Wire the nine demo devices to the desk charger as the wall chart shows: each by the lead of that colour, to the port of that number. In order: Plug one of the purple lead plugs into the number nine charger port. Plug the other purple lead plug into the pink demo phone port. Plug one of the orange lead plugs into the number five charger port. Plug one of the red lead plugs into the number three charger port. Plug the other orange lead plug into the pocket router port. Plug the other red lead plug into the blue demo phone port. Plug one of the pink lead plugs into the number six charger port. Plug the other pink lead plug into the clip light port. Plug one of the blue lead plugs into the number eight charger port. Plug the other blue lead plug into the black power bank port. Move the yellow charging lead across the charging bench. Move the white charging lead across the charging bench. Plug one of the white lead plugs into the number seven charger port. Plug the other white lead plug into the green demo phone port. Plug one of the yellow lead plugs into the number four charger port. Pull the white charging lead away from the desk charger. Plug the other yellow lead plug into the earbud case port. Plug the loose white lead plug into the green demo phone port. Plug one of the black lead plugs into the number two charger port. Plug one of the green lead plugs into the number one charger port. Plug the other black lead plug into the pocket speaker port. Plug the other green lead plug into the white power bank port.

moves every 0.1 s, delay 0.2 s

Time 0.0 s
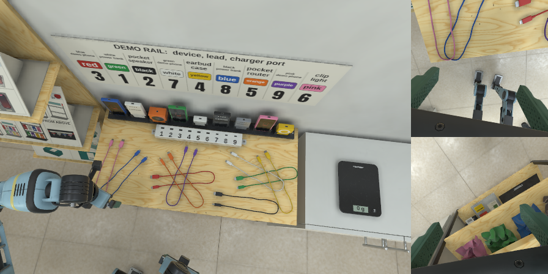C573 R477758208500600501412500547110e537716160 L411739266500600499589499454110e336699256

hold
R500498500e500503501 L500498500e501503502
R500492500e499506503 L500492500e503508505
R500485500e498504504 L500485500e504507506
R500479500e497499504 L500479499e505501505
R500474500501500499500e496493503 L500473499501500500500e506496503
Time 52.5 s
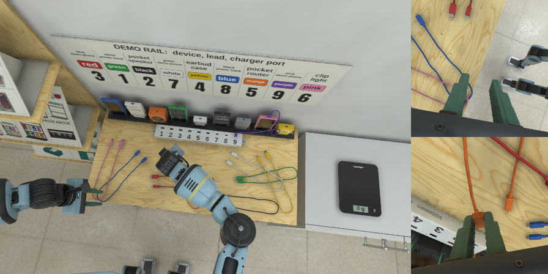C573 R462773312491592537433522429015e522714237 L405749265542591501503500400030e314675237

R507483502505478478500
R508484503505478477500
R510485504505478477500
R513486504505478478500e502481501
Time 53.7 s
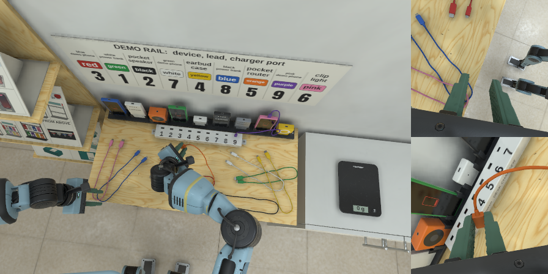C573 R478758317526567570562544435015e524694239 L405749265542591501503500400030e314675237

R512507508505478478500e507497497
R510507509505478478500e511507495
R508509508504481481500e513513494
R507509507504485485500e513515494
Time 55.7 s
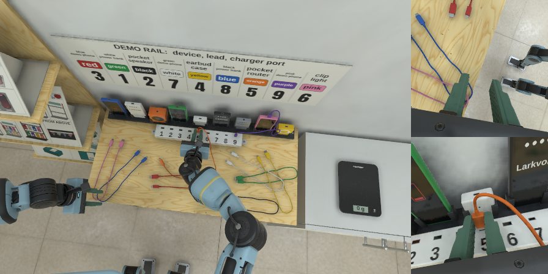C573 R492768337512543589599499487015e526704238 L405749265542591501503500400030e314675237

hold
hold
hold
hold
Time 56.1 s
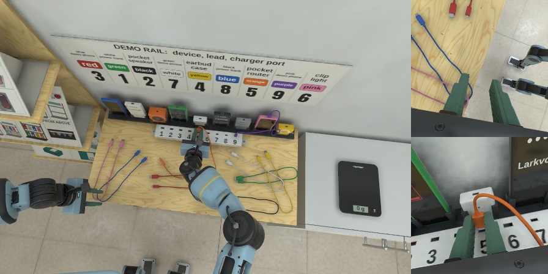C573 R492769338512543589599499487015e526704238 L405749265542591501503500400030e314675237

hold
R500502500
R500505500
R499506500
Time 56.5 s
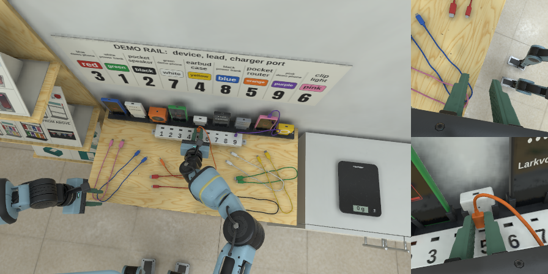C573 R492769338512543589599499487015e526704238 L405749265542591501503500400030e314675237

R499505500
R500505499
R500506499
R500507499
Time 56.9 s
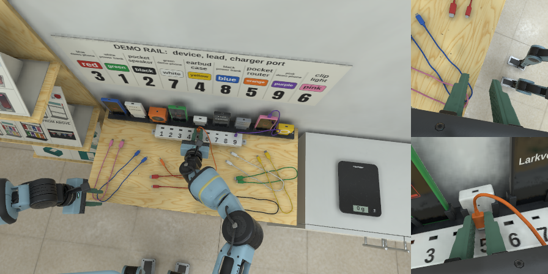C573 R492771338512542590599500487015e525706238 L405749265542591501503500400030e314675237

R500508499
R500508500
R500508499
R500509499
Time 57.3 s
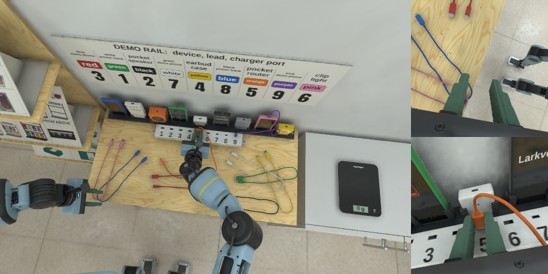C573 R492771338512542590599500487015e525707238 L405749265542591501503500400030e314675237

hold
R500509500
hold
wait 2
R500510500
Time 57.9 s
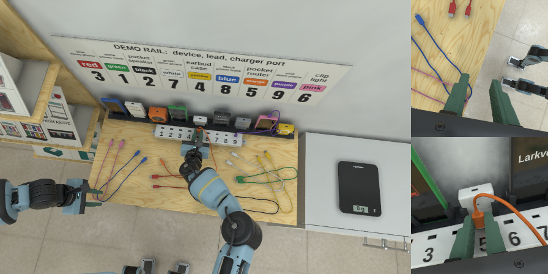C573 R492772338512541590599500487015e525707238 L405749265542591501503500400030e314675237

R500512500
hold
R500509499
R500510499
R500512500
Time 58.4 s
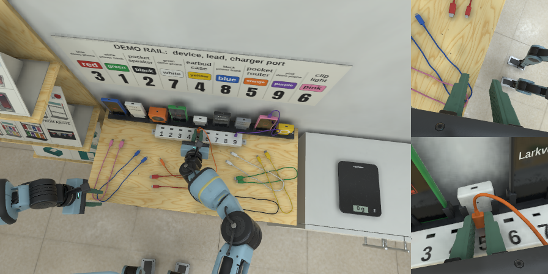C573 R492773338512542590599499487015e525708238 L405749265542591501503500400030e314675237

R500513500
hold
hold
R500504501498500500500
R500505500497499500500
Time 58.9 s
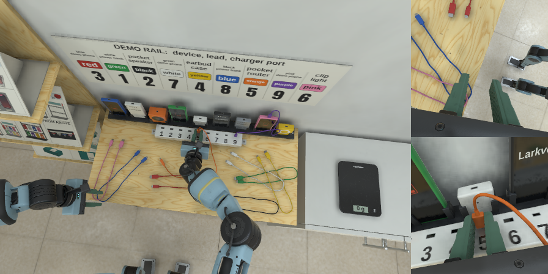C573 R492773338512541591599499487015e525709238 L405749265542591501503500400030e314675237

R500503500
R500501500
R500500500
hold
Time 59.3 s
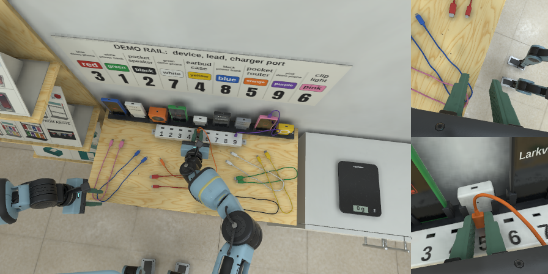C573 R492773338512542590599499487015e525708238 L405749265542591501503500400030e314675237

hold
R500500499500500500512
hold
hold
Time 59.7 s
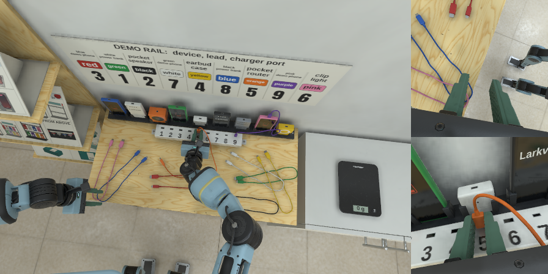C573 R492773338512543590599499488015e525707238 L405749265542591501503500400030e314675237

hold
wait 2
R498496487
R496492473499501501500
R494488465496504505500
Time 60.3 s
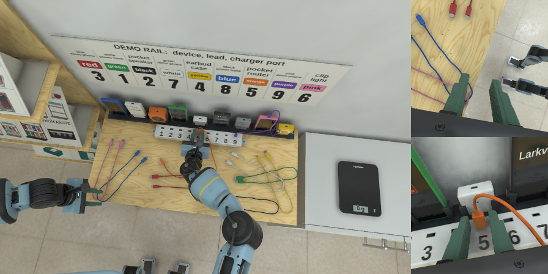C573 R492773338512543590599499487027e526707238 L405749265542591501503500400030e314675237

R491488462492508509500
R488489466487513514500
R485491472483517518505e500482501
R483491477482518519500
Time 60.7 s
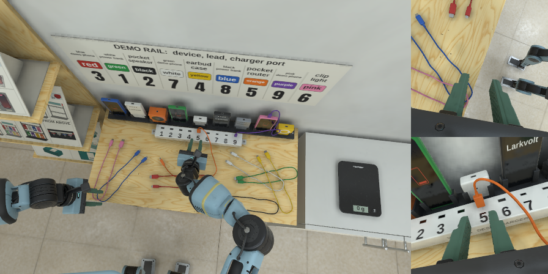C573 R488768322514552584597508479027e534700234 L405749265542591501503500400030e314675237

R480491479481518519500
R477491481481518520500
R475491482481518520500
R474493481481518520500
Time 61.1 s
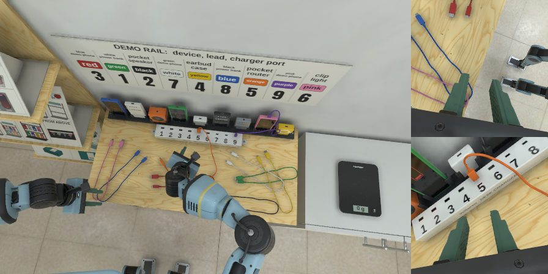C573 R482764313516573566585524453032e532695235 L405749265542591501503500400030e314675237

R473495481481518520500
R471498482482518520500
R471500482482518519500
R471502482481518519500
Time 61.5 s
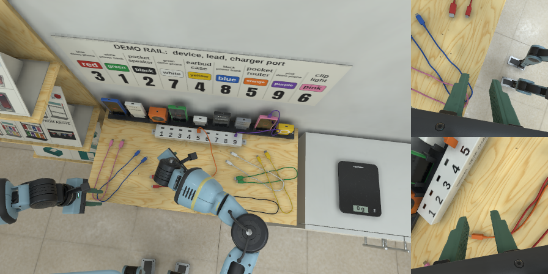C573 R468761303502593536556529423032e528697238 L405749265542591501503500400030e314675237

R470506483482517520500e494514501
R473512485482517520500
R477516487483517519500
R483521490485515516500
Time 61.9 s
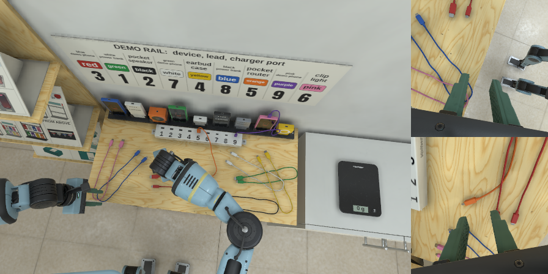C573 R455763296479597512525517405032e525703238 L405748265542591501503500400030e314674237

R489522495489511513500
R494522497494506507500
R497520499
R498512500
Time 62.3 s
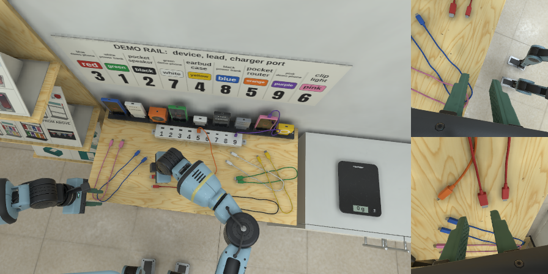C573 R449770292460592500504502400032e524712237 L405749265542591501503500400030e314675237

hold
hold
hold
R497508497500499501500
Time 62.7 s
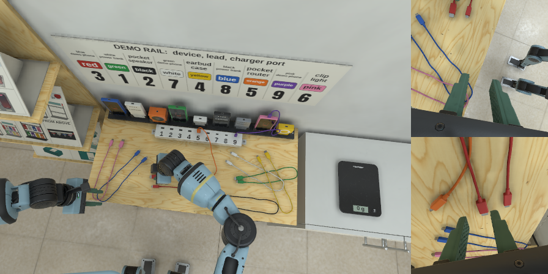C573 R448776292458591499503500400032e523716237 L405749265542591501503500400030e314675237

R494515495500498501500
R494517496
R497514498500499500500e495504501
R498511499
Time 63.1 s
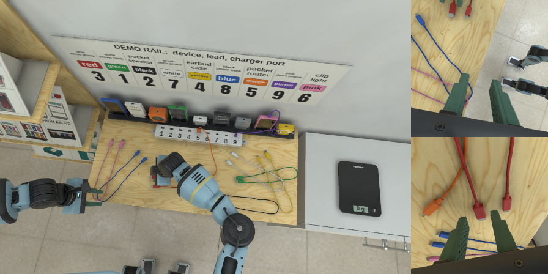C573 R446780291457590498504500400032e523718236 L405749265542591501503500400030e314675237

R499507500
hold
hold
hold
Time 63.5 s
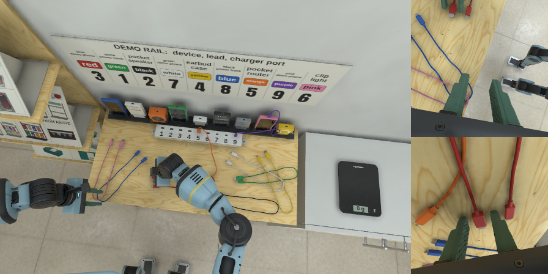C573 R445784291457590498505500400032e521719236 L405749265542591501503500400030e314675237

R500502500499500500468
hold
R500502498
hold
R500495499500500499500
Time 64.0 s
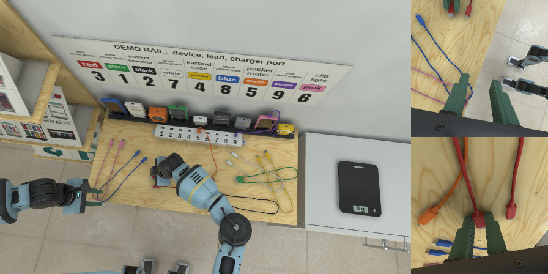C573 R445784291457590498505500400015e521719236 L405749266542591501503500400030e314675237

R500481499500499499500
R502470501505495494500
R504471502513488487500
R504473504517483482500
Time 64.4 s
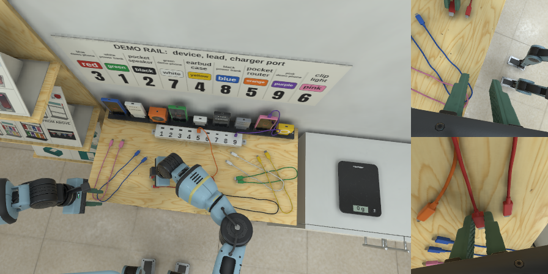C573 R445781291458591498505500400015e522718237 L405749265542591501503500400030e314675237

R505473506518482480500e491464509
R507474510519482479500
R511477516519482479500
R513481522519482480500
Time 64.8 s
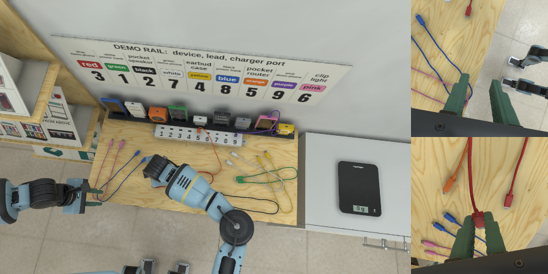C573 R448767293484597516534521408015e519700241 L405749265542591501503500400030e314675237

R514487526519482480500
R515493528519481480500
R515496530519482480500
R515498530519482480500e494491501
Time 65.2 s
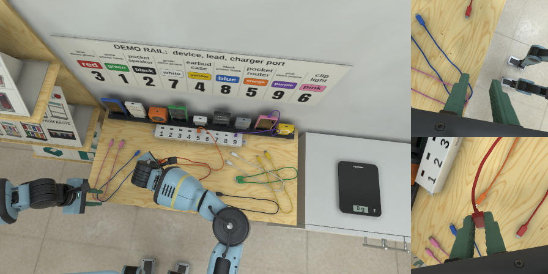C573 R453760301504592539561529426015e516694242 L405749265542591501503500400030e314675237

R515501528520482480500
R515503526520482480500
R515507525519482480500
R513509522518483482500
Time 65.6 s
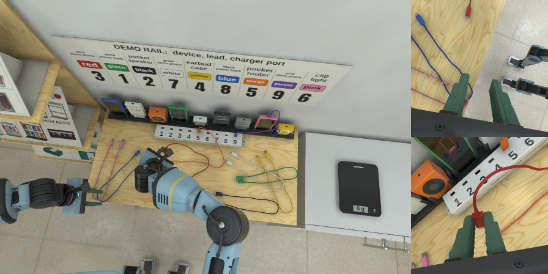C573 R460758314516573566586522455015e514691242 L405749265542591501503500400030e314675237

R511511517515485484500
R510512513511490489500e505519499
R510513510505495495500e508521498
R509512507
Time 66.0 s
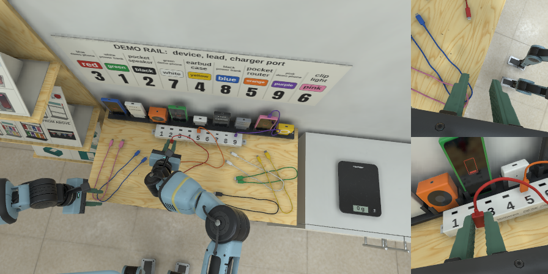C573 R466762324514549586598503482015e514694242 L405749265542591501503500400030e314675237

R505505504
hold
hold
R501501508
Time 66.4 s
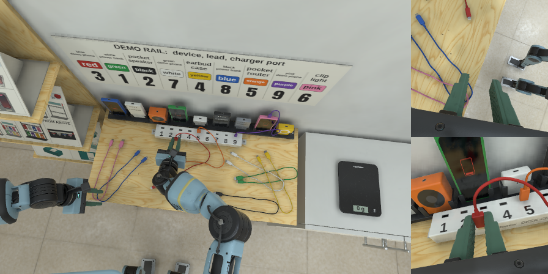C573 R469766327512544589599500487015e516700242 L405749265542591501503500400030e314675237

R503502516
R504503522
R505503524
R505503520
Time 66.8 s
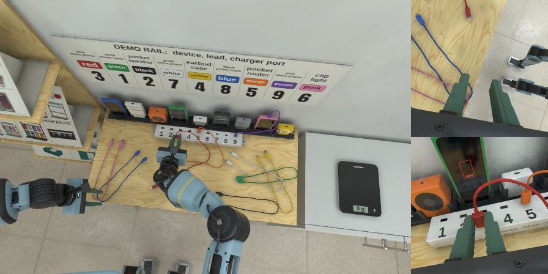C573 R470767330512544589599500487015e515701242 L405749265542591501503500400030e314675237

R503504513
R502505508
R501504505
hold
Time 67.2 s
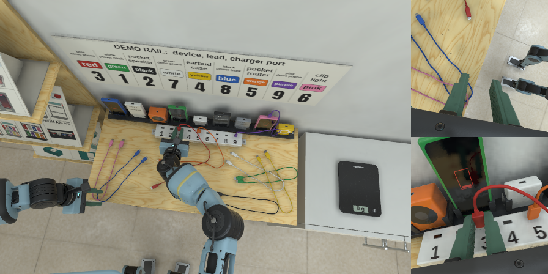C573 R472768339512545589599500487015e511704243 L405749265542591501503500400030e314675237

R499501500
hold
hold
hold
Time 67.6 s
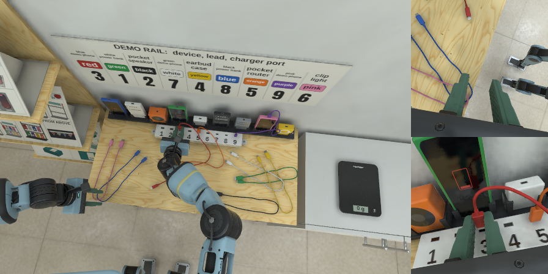C573 R472769340512544589599500487015e510706243 L405749265542591501503500400030e314675237

R500503500
R500505500
R500506500
R500505500
R500506500
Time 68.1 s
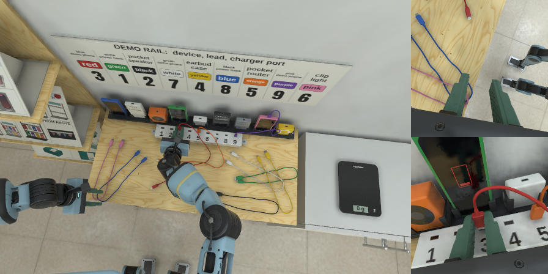C573 R472771341512544589599500487015e510707243 L405749265542591501503500400030e314675237

R500507500
R499507500
R499508500499500501500
hold
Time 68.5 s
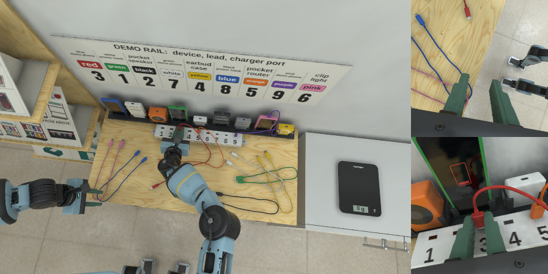C573 R472771340512544589599500487015e509708242 L405749265542591501503500400030e314675237

R499508500
R499508500
R499509500
hold
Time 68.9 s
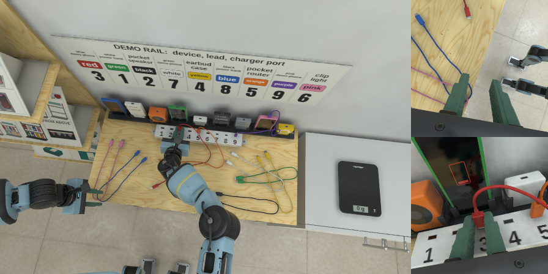C573 R472772340512543589599500486015e509708242 L405749265542591501503500400030e314675237

hold
R499509500
R499510500
R499511500
R499511500
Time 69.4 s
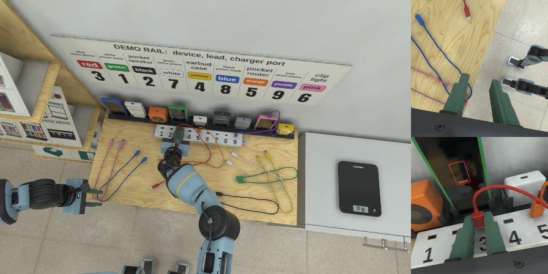C573 R472772340512543590599500486015e509709242 L405749265542591501503500400030e314675237

R499509500
R499510500
R499511500
R499512500
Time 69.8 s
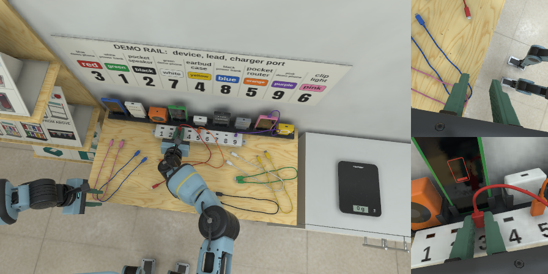C573 R472773340512543590599500486015e509710242 L405749265542591501503500400030e314675237

R499513500
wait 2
R500504501498500500500
R499505500497499500500
R499503500
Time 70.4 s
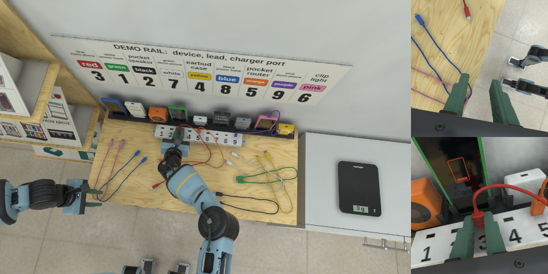C573 R472773340513542590599500486015e509710242 L405749265542591501503500400030e314675237

R499500500
R499499500
hold
hold
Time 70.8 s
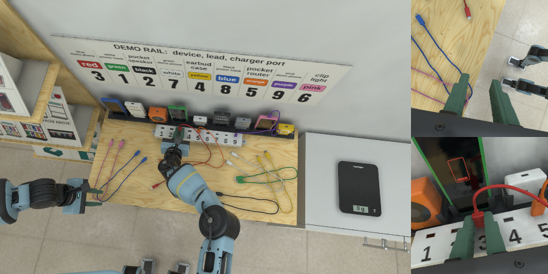C573 R472773340512544589599500486015e509709242 L405749265542591501503500400030e314675237

R499499500500500501512
hold
hold
hold
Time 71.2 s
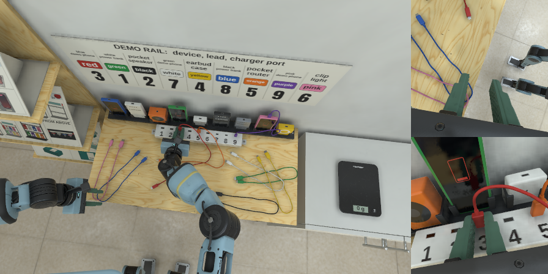C573 R471772341512544589599500487026e509708242 L405748265542591501503500400030e314675237

hold
hold
hold
R499498489499502502500
R498495479497505505500
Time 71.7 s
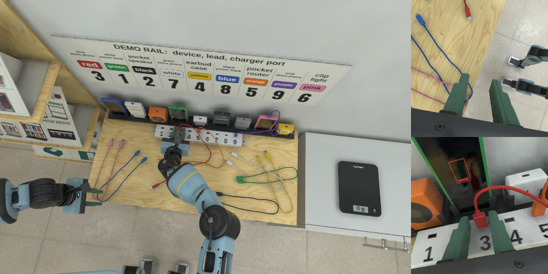C573 R472772341512544589599501487027e510708242 L405749265542591501503500400030e314675237

R498494477494512512500
R499496478491519519500
R498497478489521521500
R497496477487521522500
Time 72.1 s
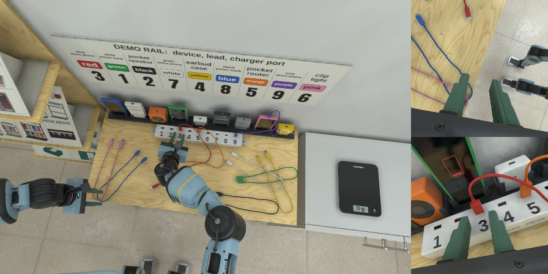C573 R471770331518554582594516469027e514706242 L405749265542591501503500400030e314675237

R495495477487521522500
R494494478486521522500e505495499
R492494479485520522500e505495499
R490492480485519522500
